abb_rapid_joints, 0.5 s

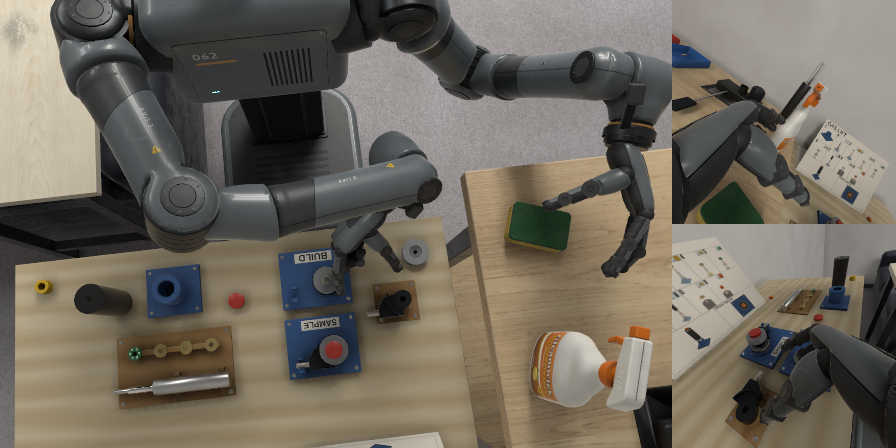R joints 99 2 -89 86 -122 110 17, 442 138 70, 68 20 -70, 19 -98 -9, 63, tips 17 -8 123, 28 99 125, 6 44 75, -13 40 67. L joints -2 28 54 135 78 -83 60, 445 427 285, 53 -79 -33, -83 -56 0, 96, tips 17 13 122, 29 -106 123, 6 -107 125, -18 -107 121. Torso joints 546. Camera 539 76 1013, -20 2 -98, 12 99 0
T_ROB_R: MoveAbsJ [98.7,2.4,-89.1,86.0,-121.6,109.5,17.2], vmax, fine, tool0;
T_ROB_R: g_MoveTo 63.3;
T_ROB_R: Set_thumb [16.8,-8.1,123.1];
T_ROB_R: Set_index [28.4,99.3,125.1];
T_ROB_R: Set_middle [5.6,44.0,74.6];
T_ROB_R: Set_ring [-13.1,40.1,66.7];
T_ROB_L: MoveAbsJ [-2.2,28.0,54.0,134.9,77.7,-82.5,60.0], vmax, fine, tool0;
T_ROB_L: g_MoveTo 96.0;
T_ROB_L: Set_thumb [16.8,12.6,122.0];
T_ROB_L: Set_index [29.1,-105.9,123.5];
T_ROB_L: Set_middle [5.6,-106.9,124.6];
T_ROB_L: Set_ring [-18.0,-107.0,121.0];
Set_torso [545.9];

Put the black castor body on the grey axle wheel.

T_ROB_R: MoveAbsJ [98.2,-5.0,-90.3,73.0,-123.0,107.5,13.2], vmax, fine, tool0;
T_ROB_R: g_MoveTo 66.0;
T_ROB_R: Set_thumb [17.0,-9.8,122.8];
T_ROB_R: Set_index [28.4,102.3,125.1];
T_ROB_R: Set_middle [5.6,44.0,74.7];
T_ROB_R: Set_ring [-13.1,40.1,66.8];
T_ROB_L: MoveAbsJ [-2.1,28.0,54.1,134.8,77.8,-82.5,60.0], vmax, fine, tool0;
